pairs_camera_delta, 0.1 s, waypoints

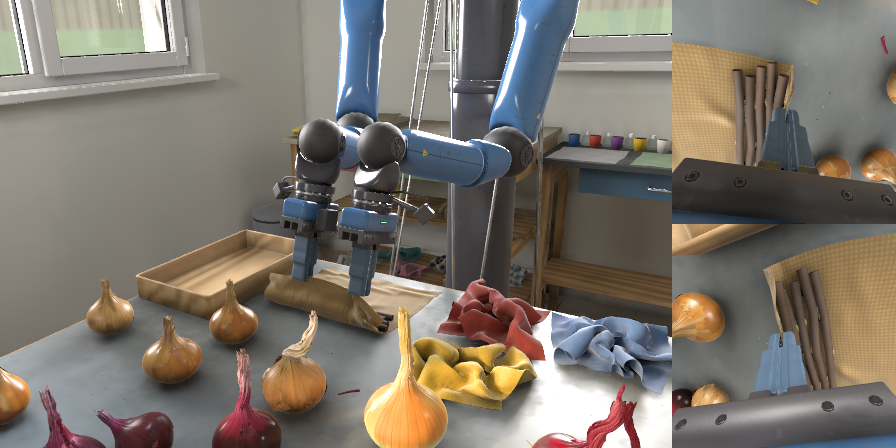R -56 83 989, -14 99 7, 59 3 81, 2. L 37 100 923, -15 99 7, -58 -3 -81, 2. Base. Camera 452, -3 -95 -31

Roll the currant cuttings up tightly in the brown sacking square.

R: position x=+10 y=+1 z=+11 rotation rx=-1.4 ry=-0.2 rz=+0.6 grip=+1 | L: position x=+8 y=+0 z=+11 rotation rx=-3.2 ry=-0.7 rz=+2.4 grip=+1 | base forward=+0 left=+0 turn_left=+0.0
